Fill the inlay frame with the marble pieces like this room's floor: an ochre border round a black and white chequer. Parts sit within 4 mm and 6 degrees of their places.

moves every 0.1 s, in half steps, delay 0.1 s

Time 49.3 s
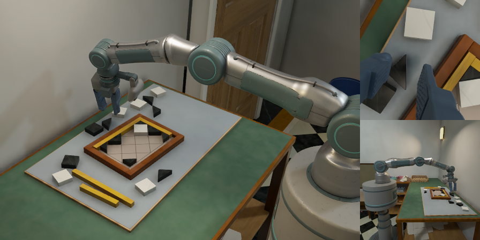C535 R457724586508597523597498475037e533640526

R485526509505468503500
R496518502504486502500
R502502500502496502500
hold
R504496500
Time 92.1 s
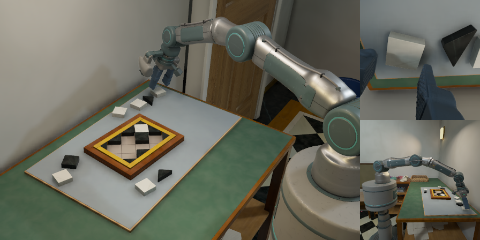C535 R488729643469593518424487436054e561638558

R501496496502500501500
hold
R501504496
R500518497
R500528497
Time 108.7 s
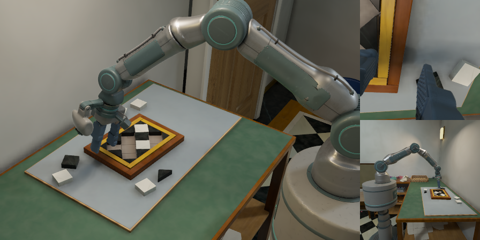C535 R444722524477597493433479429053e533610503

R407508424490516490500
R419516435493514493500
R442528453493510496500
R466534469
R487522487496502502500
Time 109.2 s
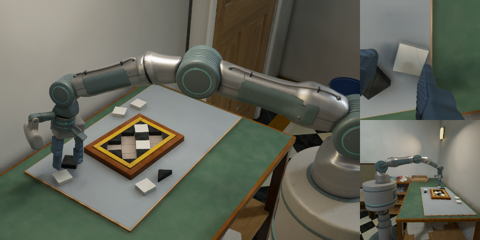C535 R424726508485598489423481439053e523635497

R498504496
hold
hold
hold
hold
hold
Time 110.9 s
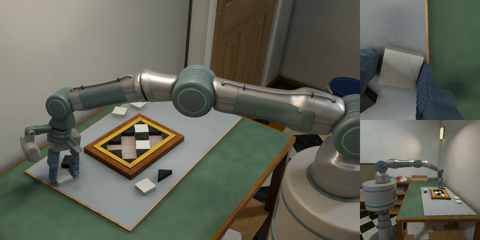C535 R421735507484598487423480440053e522646496

hold
R504496501500500500485
hold
hold
hold
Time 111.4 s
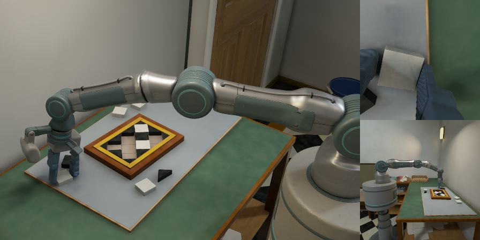C535 R421736507484598487423480440046e522647497

hold
hold
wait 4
R508496499
hold
R506496499
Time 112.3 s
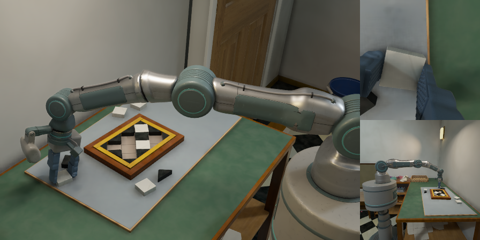C535 R422736507484598487423480440045e522646496

hold
hold
R506472499
R508448503500502500500
R519434517502506501500
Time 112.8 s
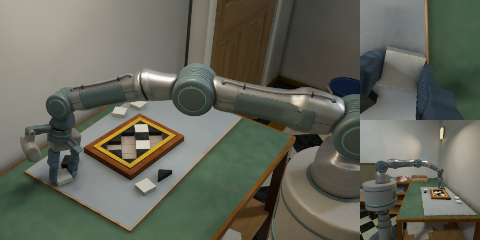C535 R422733507484598487423480440045e522645496

R536440538500514500500
R556452562500522500500
R570468578498528499500
R576484586501530498500
R577492589501532498500
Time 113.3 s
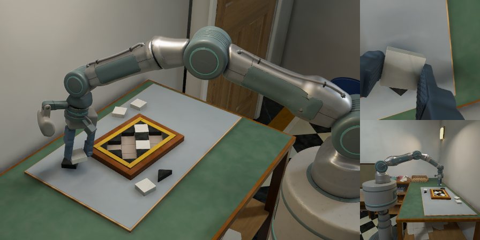C535 R435722523481598491412479457045e530618504

R576496586501532498500
R575496585500530500500
R568502579500528500500
R559510569501524498500
R542524549500518498500
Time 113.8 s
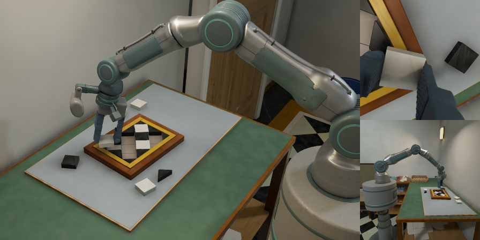C535 R452723542480598495404479480045e537608512

R527528530500510498500
R514520512502504500500
R506504503
hold
hold
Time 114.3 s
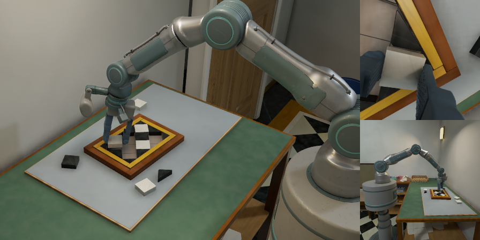C535 R456727548480598497403480486045e539608516

hold
hold
R500498500
hold
R500498500
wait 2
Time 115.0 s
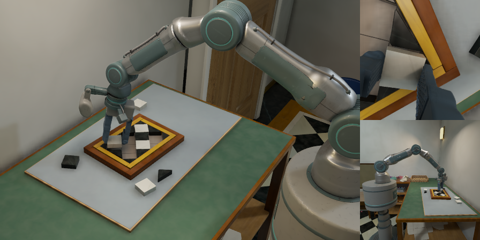C535 R456728548480598497403480486045e539609516

R502506500
R502514500498502500509
R500520500
R498516500
R500510498
R502504498502500500510
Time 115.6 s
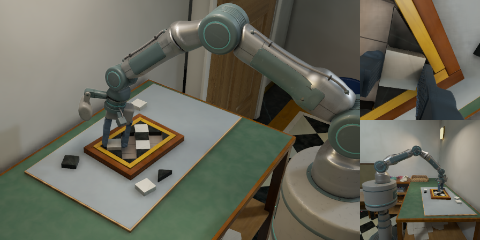C535 R455732548480598496403480487046e537612517

hold
hold
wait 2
R502500498500500500492
hold
hold
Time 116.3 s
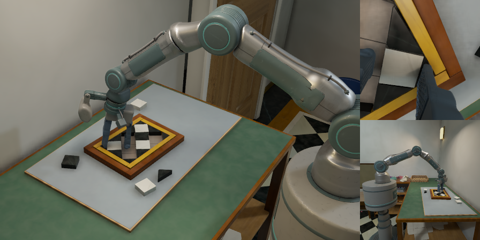C535 R455732548480598497403480487056e537612516

hold
hold
hold
R502480498500500500504
R502462502500498500506
R505454523502490500500
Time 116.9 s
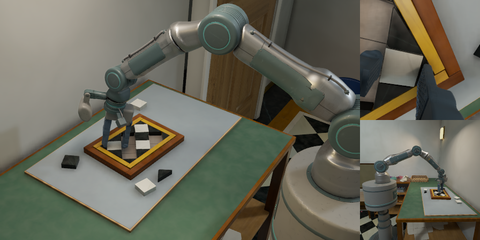C535 R455730548480598497403480487048e537612516

R513462550504482501500
R521472583506472499500
R525482605510462500500
R529492617512458501500
R531494619512458502500
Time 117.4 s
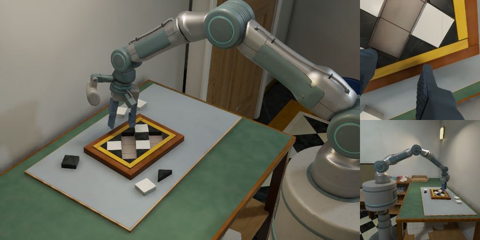C535 R459723566481598498409482463054e541611523

R532498617513458501500
R530498618512458502500
R528500615512458503500
R529498614511458506500
R526506603509462505500
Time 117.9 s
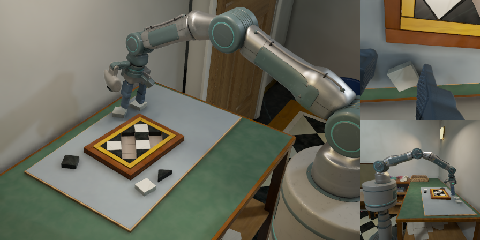C535 R467723600478598501433485427054e548624541

R523514589510468504500
R516524562507478502500
R510526537504486502500
R505518514
hold
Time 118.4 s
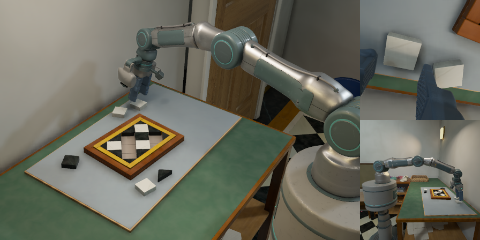C535 R471729615476597500448487416054e550639549

R502496496
hold
hold
hold
R503496493
R502496492
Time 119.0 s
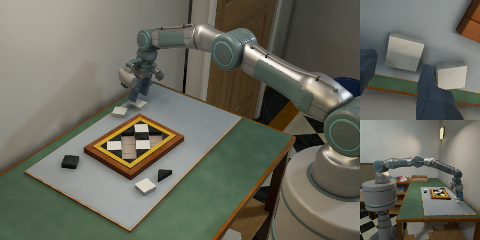C535 R471729615476597501448487416054e551640549

hold
hold
hold
R503512498
R503526498
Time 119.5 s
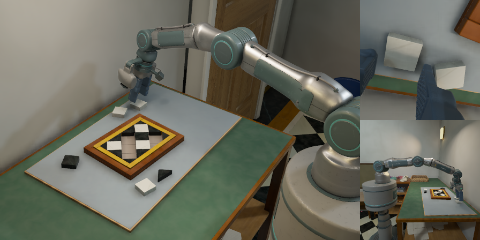C535 R471730615476597501448488416054e550640549

R502532496
R502522496
R504514495
R503506498
hold
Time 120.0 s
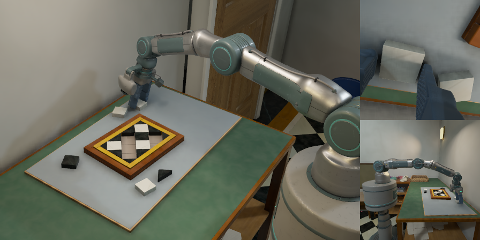C535 R471736615476597501448487416054e550645549

hold
hold
R502496496501500502484
hold
hold
hold
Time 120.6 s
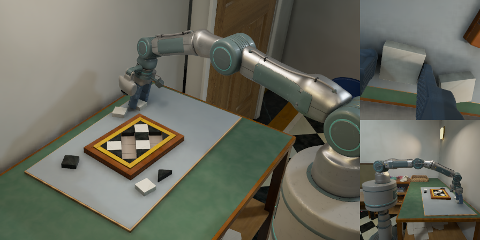C535 R471736615475597501448487416054e550645549

hold
hold
hold
hold
R504472495
R504448495500502500500
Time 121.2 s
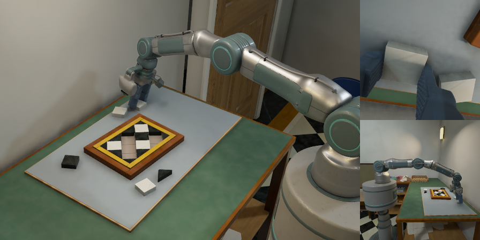C535 R471735615475597501448487416045e550643549

R508434487500518500500
R517444472499538498500
R524456455502560499500
R531470444502578499500
R534482439500588500500
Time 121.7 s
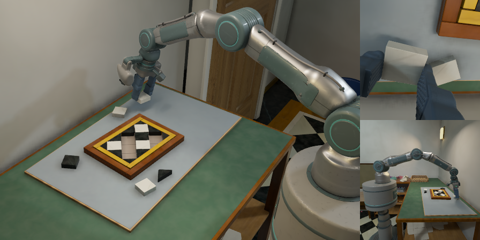C535 R475723609477597509423488437045e551623545

R535490439500590500500
R533496440500590500500
R532496440500592500500
R534496441498592498500
R536498439498592498500
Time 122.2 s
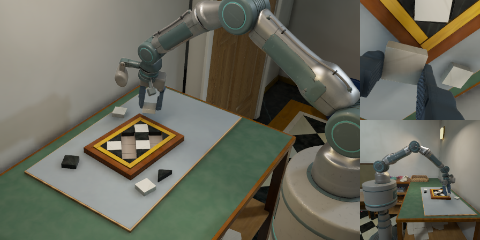C535 R484722593493597523403488520045e550604531

R534498443500592500500
R535498442500592500500
R534496441500590500500
R535500443499590498500
R530508447500582497500
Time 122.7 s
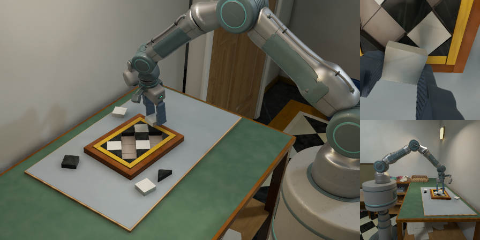C535 R492722578511597521448488585045e548601524

R526520455499572497500
R520524467500550500500
R513524481500532500500
R508514489
R503504496500506500500
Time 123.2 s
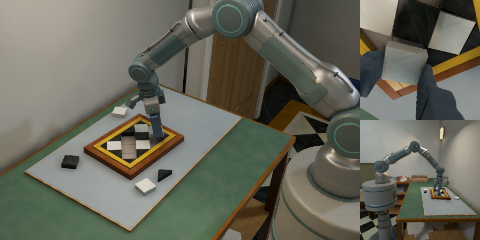C535 R496728570520597515486488598045e546603523

hold
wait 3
R502496500
R504496502
hold
R502498500
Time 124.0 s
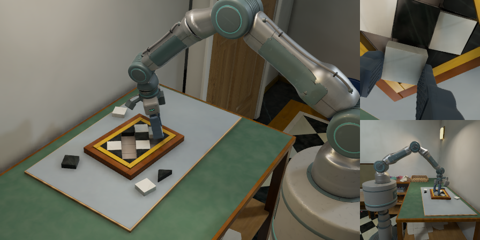C535 R497728571520597515487488598045e545604523

hold
hold
R502502498
R502508498500500502509
R502512500
R502512502
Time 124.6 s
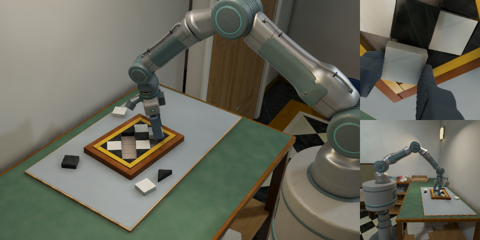C535 R497729571520597514487488598045e545605523

R500508502
R500504500500498500510
hold
R502498498500500500500
hold
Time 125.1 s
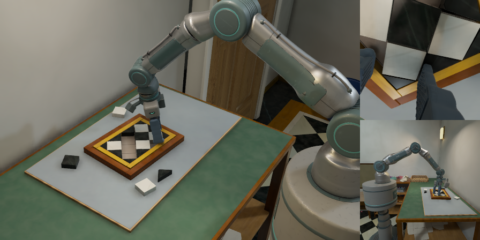C535 R496732571519597514486488598056e544606524

hold
R502498500500500500492
hold
hold
hold
hold
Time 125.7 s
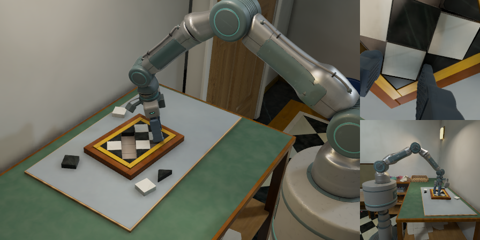C535 R496732571519597514486488598048e544606524

R502482500500500500504
R500468504500500500506
R488462517502502504500
R472468535501506510500
R449474557502510516500
R435482574502514518500
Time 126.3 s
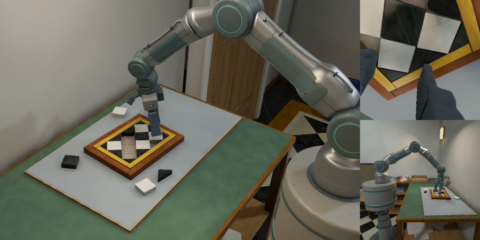C535 R492725576515598514489487599054e546606526

R430490583504514520500
R428496583505514522500
R428496583506514524500
R429496581506514524500
R434500574507512522500
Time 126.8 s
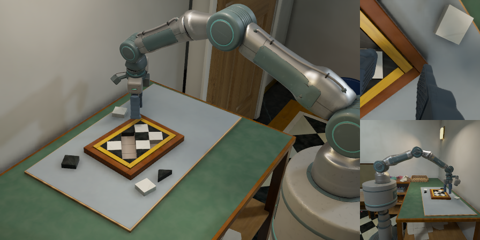C535 R474723598500599516505484599054e543624535

R444508563507510518500
R462520545507508513500
R476528526
R491520511503502506500
hold
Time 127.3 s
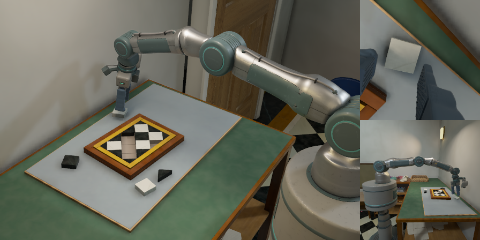C535 R463727610490597520514481597054e542642539

hold
R503496496
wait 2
R504498496
R503498494
hold
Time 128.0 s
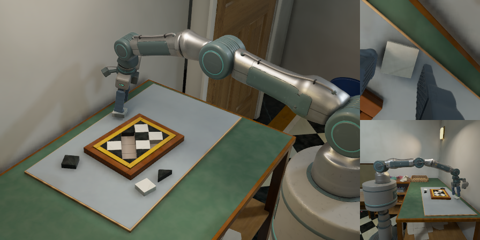C535 R462728611489597521514481597054e542643539

R504496496
hold
hold
R504514498
R504530498
R505536495
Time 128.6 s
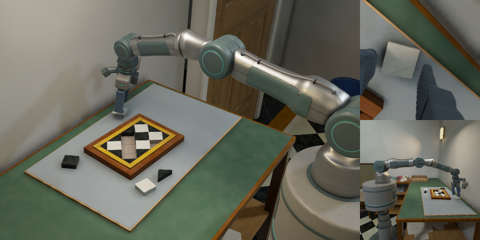C535 R462729611489597521514481597054e542643539

R504524496
R503514496
R503508496
hold
hold
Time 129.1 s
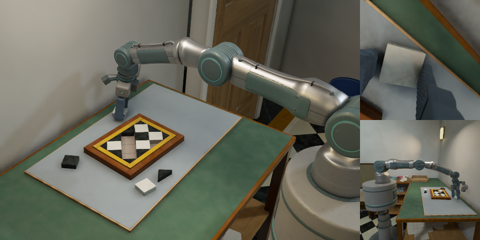C535 R462736611489597521514481597054e541648540

hold
R504496498500500500484
hold
hold
hold
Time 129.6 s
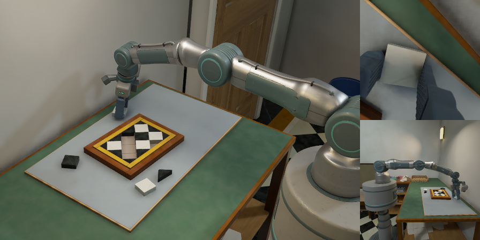C535 R462736611489597521514481597045e541649540

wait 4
R505496495
hold
hold
hold
R504472496
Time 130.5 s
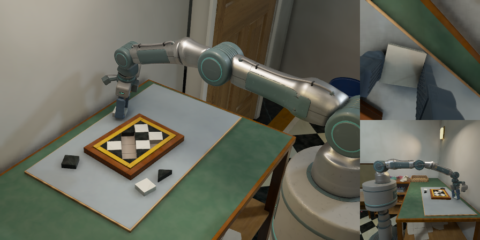C535 R462736611489597521514481597045e541648540

R505448493
R509434473502494500500
R516442446500490500500
R523454413500484500500
R529468391498480500500
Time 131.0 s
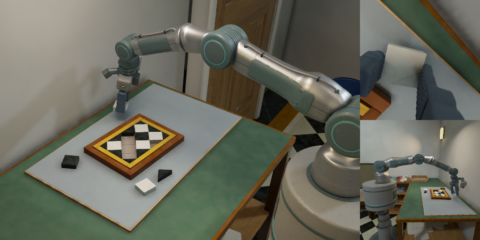C535 R464724604488597521510480597045e543623535

R532484380498478498500
R531494382498478498500
R527506393498480498500
R524514407498482500500
R517524433498488500500
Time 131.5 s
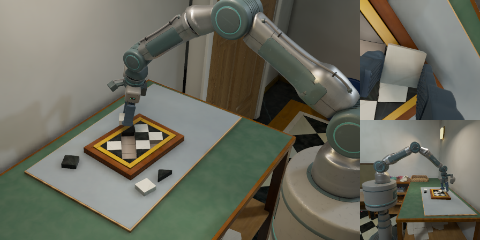C535 R471723575484597519491480598045e546602522

R512528457498492500500
R507520481
hold
hold
hold
